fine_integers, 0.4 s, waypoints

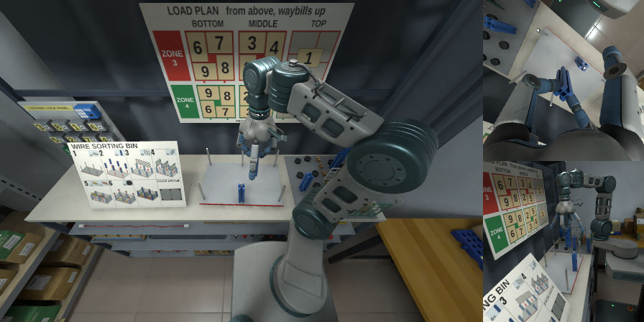R 409 125 1134, 0 0 -100, 14 99 0, 20, tips 0 -20 156, 98 0 156, 0 19 157, -108 0 151. Base. Camera 18 165 1550, 65 2 -76, 2 -100 0
40872,12475,113439,-2175,-31319,10,1999,0,-1983,15624,9772,0,15605,0,1916,15687,-10839,0,15069,0,0,0

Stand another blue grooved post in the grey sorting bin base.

37475,27628,113793,-127,-31465,45,513,0,-879,15070,9748,0,15618,0,-84,14587,-10872,0,15041,0,0,0
